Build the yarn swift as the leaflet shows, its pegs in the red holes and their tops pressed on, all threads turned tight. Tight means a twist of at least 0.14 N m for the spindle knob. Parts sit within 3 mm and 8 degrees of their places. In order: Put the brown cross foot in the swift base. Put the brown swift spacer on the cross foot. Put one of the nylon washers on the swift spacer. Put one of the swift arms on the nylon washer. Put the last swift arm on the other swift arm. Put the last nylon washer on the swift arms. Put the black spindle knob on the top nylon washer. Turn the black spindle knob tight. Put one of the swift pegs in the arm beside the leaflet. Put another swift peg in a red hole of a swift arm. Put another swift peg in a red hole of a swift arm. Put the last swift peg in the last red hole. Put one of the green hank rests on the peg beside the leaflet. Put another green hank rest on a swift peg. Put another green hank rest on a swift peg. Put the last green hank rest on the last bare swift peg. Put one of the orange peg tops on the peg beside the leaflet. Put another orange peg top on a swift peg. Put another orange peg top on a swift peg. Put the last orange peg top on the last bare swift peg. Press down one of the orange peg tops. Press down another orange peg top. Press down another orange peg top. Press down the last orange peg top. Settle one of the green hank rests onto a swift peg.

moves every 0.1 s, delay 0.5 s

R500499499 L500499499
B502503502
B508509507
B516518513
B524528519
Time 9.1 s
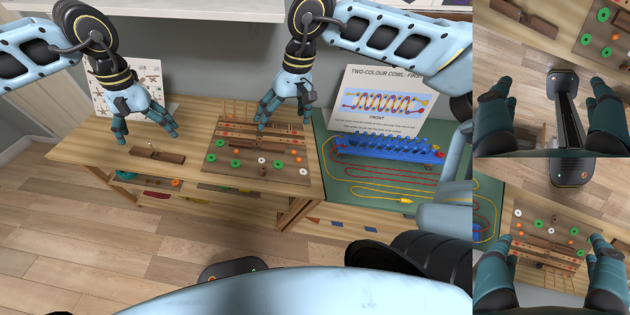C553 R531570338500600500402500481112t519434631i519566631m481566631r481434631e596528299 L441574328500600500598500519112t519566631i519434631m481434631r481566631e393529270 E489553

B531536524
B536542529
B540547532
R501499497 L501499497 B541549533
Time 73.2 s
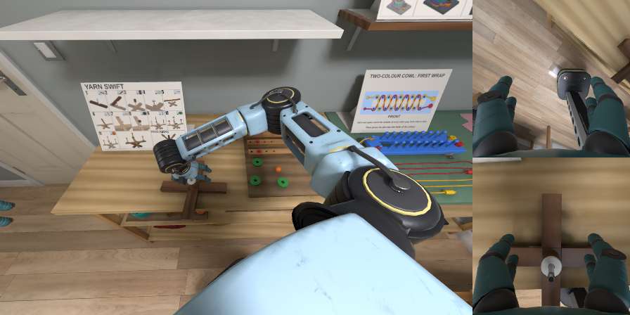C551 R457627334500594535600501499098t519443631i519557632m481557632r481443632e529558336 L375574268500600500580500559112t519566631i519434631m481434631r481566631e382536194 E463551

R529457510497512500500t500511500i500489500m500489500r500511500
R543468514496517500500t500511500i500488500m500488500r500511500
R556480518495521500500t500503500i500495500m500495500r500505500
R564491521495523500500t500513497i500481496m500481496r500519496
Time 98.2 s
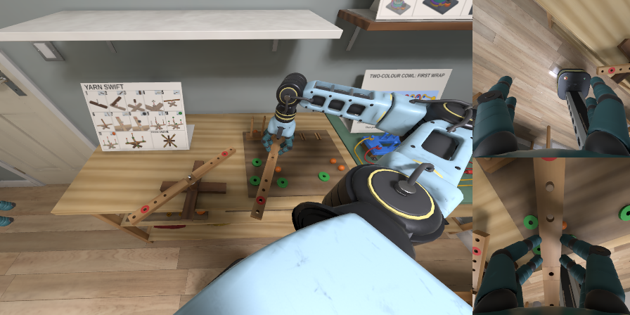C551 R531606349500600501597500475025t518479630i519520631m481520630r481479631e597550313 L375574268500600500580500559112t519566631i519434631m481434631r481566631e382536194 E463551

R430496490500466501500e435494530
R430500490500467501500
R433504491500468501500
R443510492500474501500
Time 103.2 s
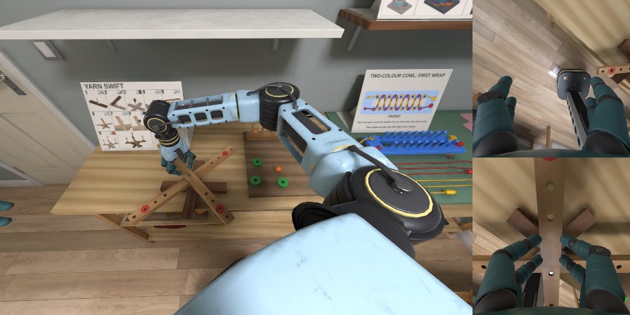C551 R449619337499600500572501569025t519479630i519520631m481520630r481479631e526555335 L375574268500600500580500559112t519566631i519434631m481434631r481566631e382536194 E463551

R501502499
hold
hold
hold
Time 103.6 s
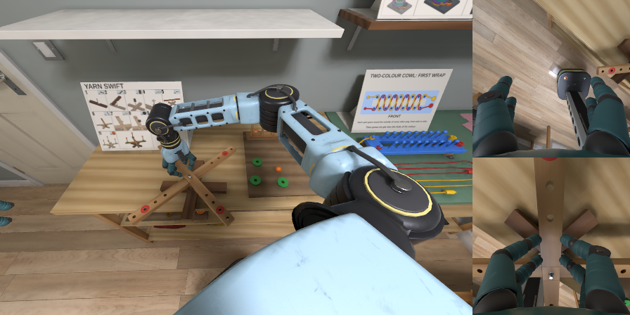C551 R449622337499600500572501569025t518479630i519520631m481520630r481479631e526556335 L375574268500600500580500559112t519566631i519434631m481434631r481566631e382536194 E463551

Rt501516494i501467485m501465480r501534484
Rt500506501i501482495m501482495r501518495
Rt500485505i500513505m500512505r500489505
Rt500464503i500537503m500534504r500468503
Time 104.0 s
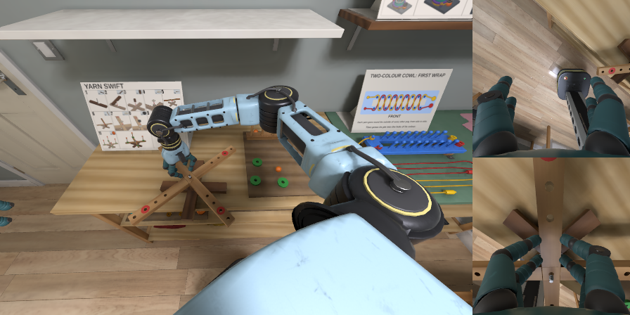C551 R449623337499600500572501569025t518479630i519520631m481520630r481479631e526557335 L375574268500600500580500559112t519566631i519434631m481434631r481566631e382536194 E463551

Ri500541501m500539501r500463500
Rt501474497i500535496m500533497r500468497
Rt500486496i500520495m500521495r500479495
Rm500512497r500489497
hold
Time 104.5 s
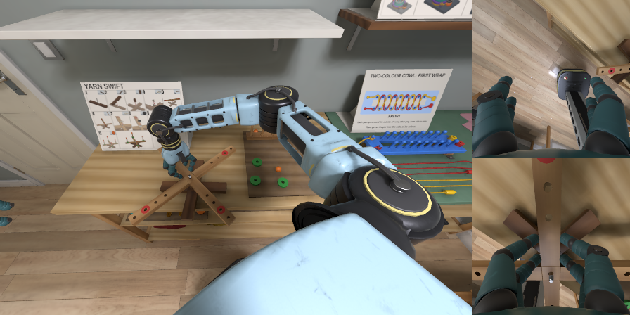C551 R449622337499600500572501569051t518463635i519530635m481530635r481469635e526557335 L375574268500600500580500559112t519566631i519434631m481434631r481566631e382536194 E463551

R502495500t500511500i500489500m500489500r500511500
R502486500i500488500m500488500r500512500
R504478500t500512500i500489500m500489500r500511500
R509473499501502500500t500511499i500490499m500491499r500510499
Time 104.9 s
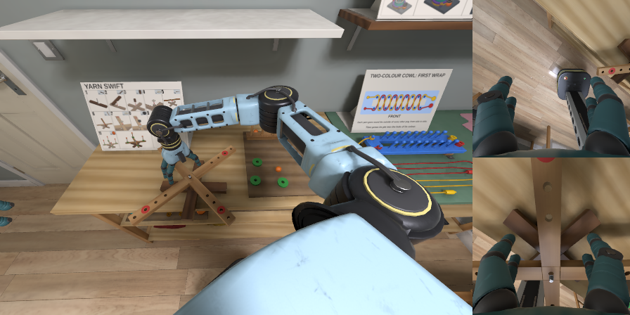C551 R449622337499600500572501569112t518436631i519564632m481563632r481436632e526557335 L375574268500600500580500559112t519566631i519434631m481434631r481566631e382536194 E463551

R521473499501507500500t500511496i500489499m500490499r500510499
R538476499502516501500t500512490i500489495m500490496r500510495
R553481499502524502500t500517482i500488487m500488488r500512487
R564487498503529502500t500514484i500483482m500483482r500517482
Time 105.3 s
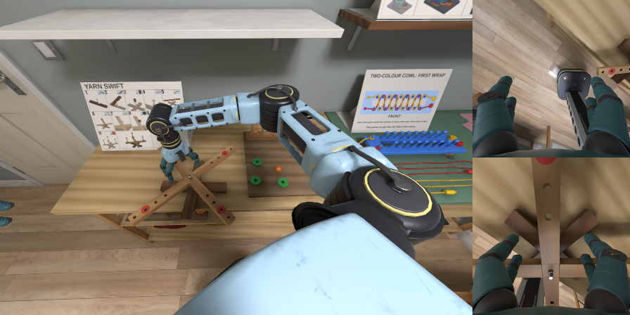C551 R449619337498600500572501569091t518447631i519554632m481554632r481446632e527555336 L375574268500600500580500559112t519566631i519434631m481434631r481566631e382536194 E463551

R570492498503532501500t500511489i500486485m500486485r500514485e566494500
R572496498503534501500t500504496i500490489m500489488r500510489e566495493
R572500498503534500500t500503497i500493493m500493492r500507493e566497488
R572502498503534500500t500502498i500498497m500498497r500502497
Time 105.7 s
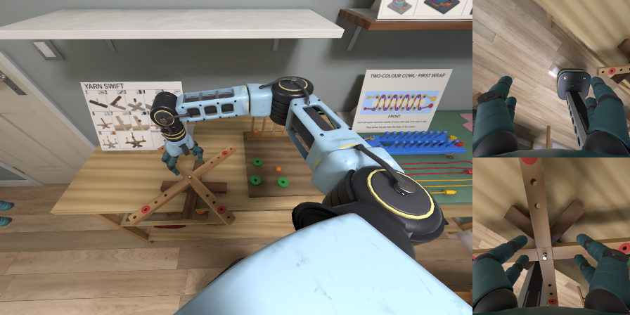C551 R459611337497600503582501558061t519464622i519541627m481542628r481458627e538551338 L375574268500600500580500559112t519566631i519434631m481434631r481566631e383536194 E463551

R572503498503534499500i500498498m500498498r500502498
R572503497503534499500t500503499i500495498m500495498r500505498
R572504498504534498500t500501500i500499499m500499499r500501499
R571504500504534498500
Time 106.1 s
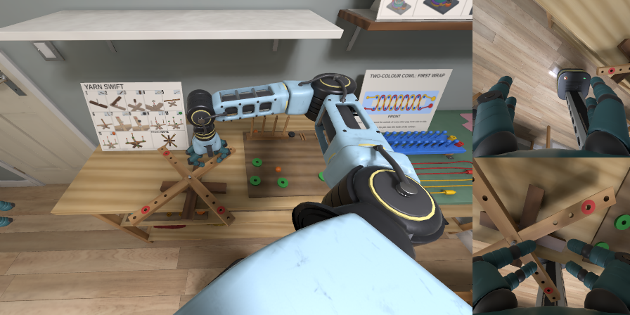C551 R485609337497600509598502519035t519474610i519526610m481526610r481474610e561550336 L375575268500600500580500559112t519566631i519434631m481434631r481566631e382536194 E463551

R570505505503534497500m500501500
R570505510503534497500
R570506513503534496500
R570506513503534496500e533501453
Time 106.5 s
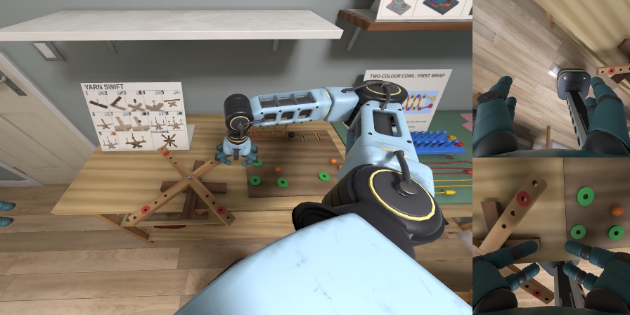C551 R506610337500599513599502485030t519477609i519523609m481523609r481477609e582551327 L375575268500600500580500559112t519566631i519434631m481434631r481566631e382536194 E463551

R570505509503533496500e530501453
R571504504503532496500e526502450 Le500501501
R571503498503531496500e522499448
R571503492502531496500e519498447
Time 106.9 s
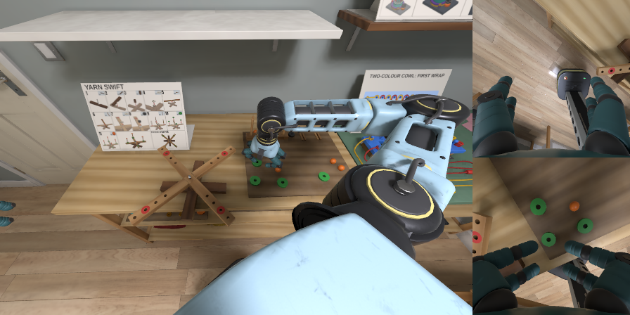C551 R529612340508599515586502448031t519476609i519524609m481524609r481476609e598551311 L375575268500600500580500559112t519566631i519434631m481434631r481566631e382536194 E463551

R570502486502531496500e515497447
R569501482501532495500e511497448
R569502483501533495500e507497452
R570503487501534495500e503497461
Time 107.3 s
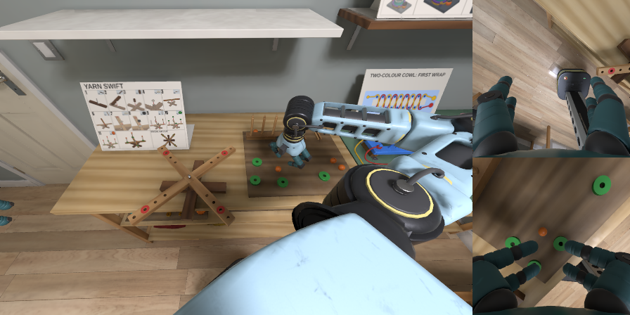C551 R552613342516598514561501421031t519476609i519524609m481524609r481476609e608551294 L375574268500600500580500559112t519566631i519434631m481434631r481566631e382536194 E463551

R571505492500533495500e501498472
R571507496500533495500e500500482
R571511498499533495500e500500491
R570515499499533495500e501502498
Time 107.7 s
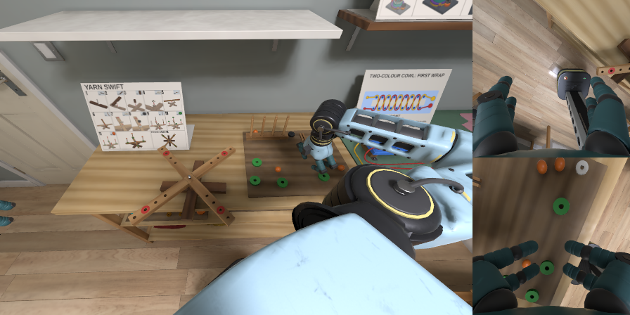C551 R575614337524597508528501404031t519476609i519524609m481524609r481476609e612550276 L374574268500600500580500559112t519566631i519434631m481434631r481566631e382536194 E463551

R567521499499532495500e501502505
R561528499499530495500e500505512 Le500501499
R550533498499525495500e500506514
R535535498499517496500e499508515 Le500499501
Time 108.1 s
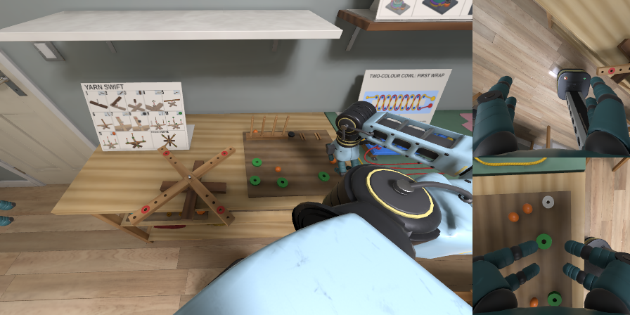C551 R599617336530595497490500400031t519476609i519524609m481524609r481476609e612550268 L374574268500600500580500559112t519566631i519434631m481434631r481566631e382536194 E463551

R520531498500510497500
R509524499
R503516499
hold
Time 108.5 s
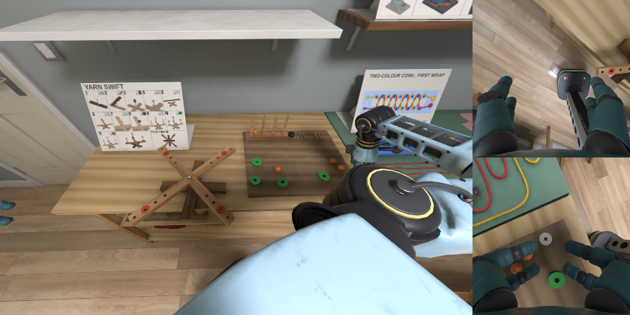C551 R619625335530594485457499410031t519476609i519524609m481524609r481476609e612551271 L374574268500600500580500559112t519566631i519434631m481434631r481566631e382536194 E463551

hold
hold
R501500499
hold
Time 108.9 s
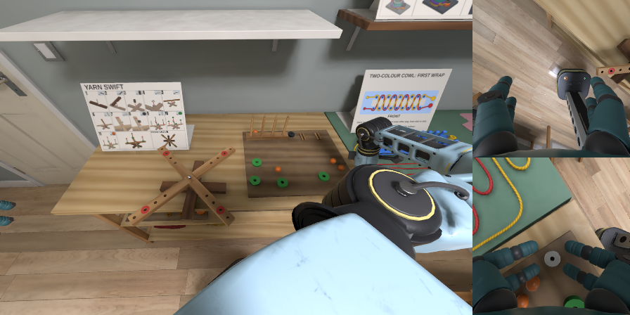C551 R624635335531593481449500414031t519476609i519524609m481524609r481476609e612554275 L374574268500600500580500559112t519566631i519434631m481434631r481566631e382536194 E463551

R501501498
R500506498
R499512497
R499515497
R500515497500500501500
R500510498
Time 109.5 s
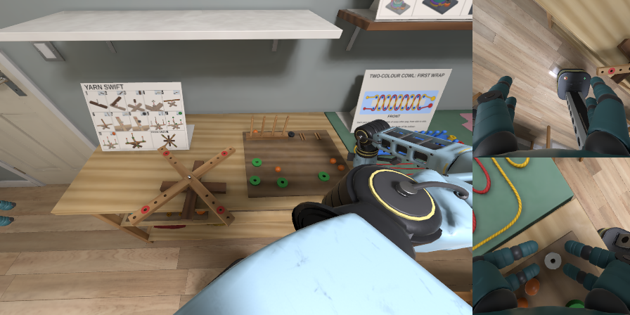C551 R624635335531593482449500414031t519476609i519524609m481524609r481476609e612554275 L374574268500600500580500559112t519566631i519434631m481434631r481566631e382536194 E463551

hold
hold
hold
hold
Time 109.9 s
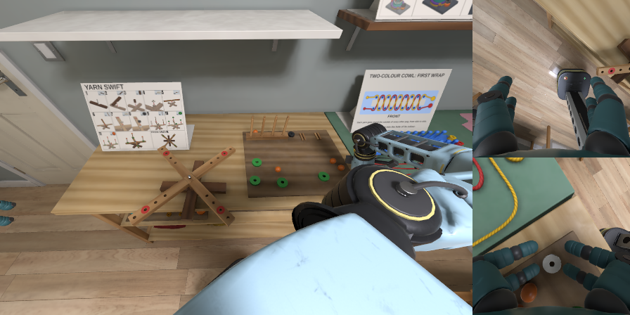C551 R624640334531593482449500414031t519476609i519524609m481524609r481476609e612554276 L374574268500600500580500559112t519566631i519434631m481434631r481566631e382536194 E463551

hold
hold
R499500499
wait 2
R500499499
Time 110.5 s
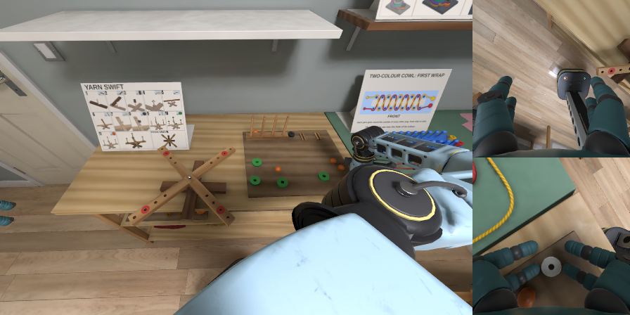C551 R624641334531593482449500414031t519476609i519524609m481524609r481476609e612554277 L374574268500600500580500559112t519566631i519434631m481434631r481566631e382536194 E463551

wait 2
R500500499
R501502499
R501505499
R501506499500500499500
R500505499
R500499499500500500500
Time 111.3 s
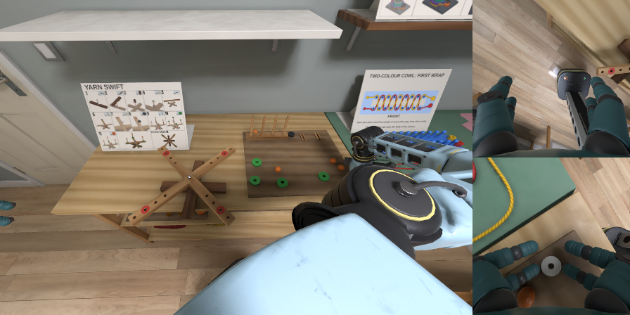C551 R624641334531593482449500414031t519476609i519524609m481524609r481476609e612554277 L374574268500600500580500559112t519566631i519434631m481434631r481566631e382536194 E463551

R500499499
Rr500500501
hold
hold
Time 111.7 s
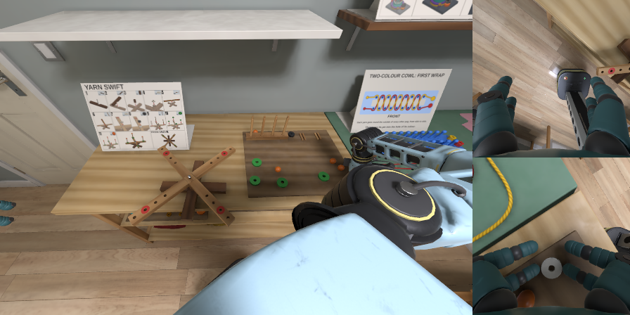C551 R624643335531593482449500414031t519476609i519524609m481524608r481476608e612555278 L374574268500600500580500559112t519566631i519434631m481434631r481566631e382536194 E463551

hold
Rt500501500i500499500m500499500r500501500
Rt500505500i500495500m500495500r500505500
hold
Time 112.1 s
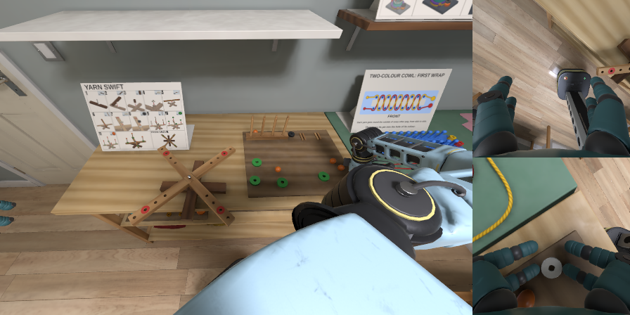C551 R624643334531593481449500414031t519476609i519524609m481524609r481476609e612554278 L374574268500600500580500559112t519566631i519434631m481434631r481566631e382536194 E463551

Rt500505500i500495500m500495500r500505500
R500499499t500505500i500495500m500495500r500505500
Rt500504500i500495500m500495500r500505500
Rt500500499i500499500m500499500r500501500
Rt500502498i500497498m500496498r500504498
Rt500503497i500496497m500494496r500506496
Rt500504498i500495497
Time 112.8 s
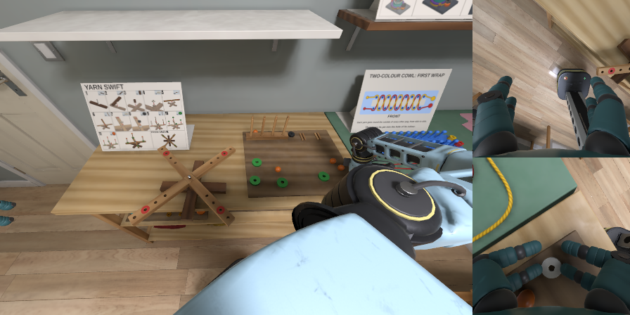C551 R624643334531593481449500414021t519482609i519519609m481519609r481481609e612554278 L374574268500600500580500559112t519566631i519434631m481434631r481566631e382536194 E463551

Ri500496498m500493496r500507496
hold
hold
Rt500500501i500498501
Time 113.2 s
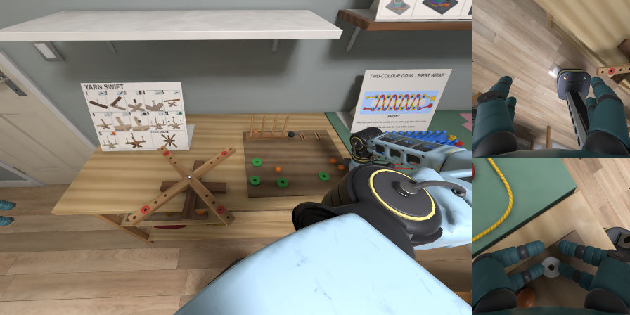C551 R624642335531593481449500414011t519486607i519514607m481517609r481483609e612554278 L374574268500600500580500559112t519566631i519434631m481434631r481566631e382536194 E463551

Rm500496498r500504498
Ri500498501
Ri500498501
hold
Ri500498501
Rm500497499r500503499
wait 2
R500494499
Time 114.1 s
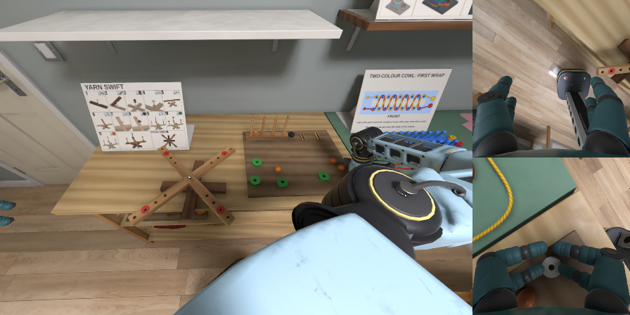C551 R624642335531593481449500414003t519488607i519507608m481517609r481483609e612554278 L374574268500600500580500559112t519566631i519434631m481434631r481566631e382536194 E463551

R500489498
R500489498i500498501
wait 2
R500499500i500498501
hold
Ri500498501
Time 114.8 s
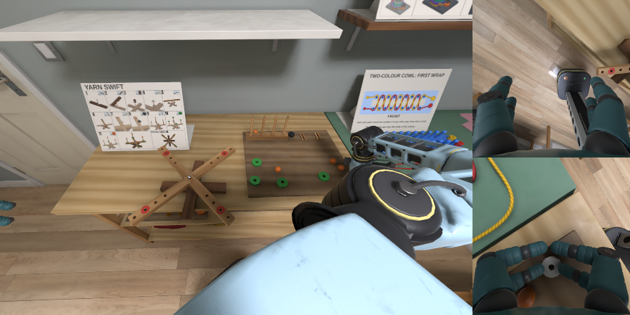C551 R624640334531593481449500414003t519488607i519507608m481517609r481483609e612553276 L374574268500600500580500559112t519566631i519434631m481434631r481566631e382536194 E463551

R500494499
R499485499500499500500
R494473499500495500500
R485461499500490500500e502491484
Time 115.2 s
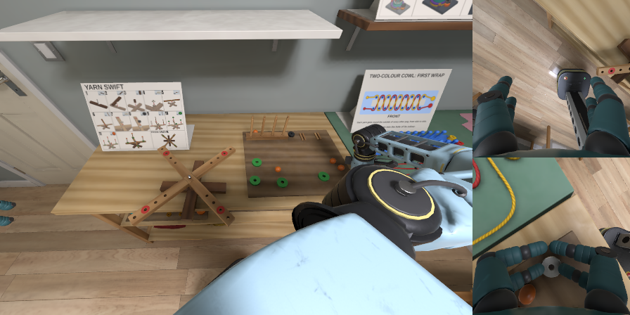C551 R624639334531593481449500414001t519488607i519505609m481517609r481483609e612553276 L374574268500600500580500559112t519566631i519434631m481434631r481566631e382536194 E463551

R473456499500484500500e502492483
R461457500500480500500
R451464500500478500500
R444472501500477500500
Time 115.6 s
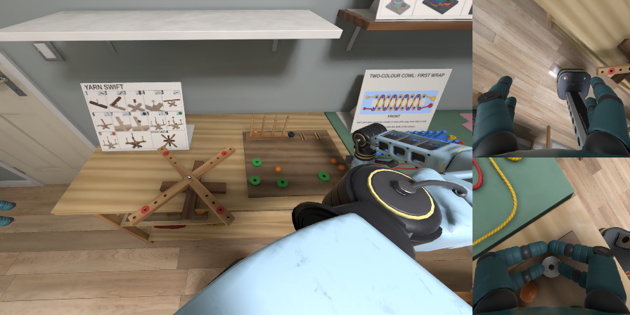C551 R623637334531593482450500414000t519488607i519503610m481517609r481483609e612552275 L374574268500600500580500559112t519566631i519434631m481434631r481566631e382536194 E463551

R439479501499477500500e500498509
R437485502499476500500e499500518
R436489502499476500500e498503525
R435492502499476500500e498504530
